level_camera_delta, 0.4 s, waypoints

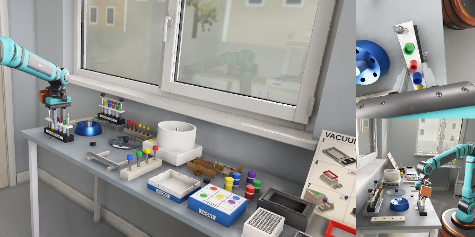R -554 448 1391, 0 100 0, -59 0 -80, 32. Camera 533, 3 26 97, 99 -10 0

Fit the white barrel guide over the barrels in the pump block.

R500501500500500500512
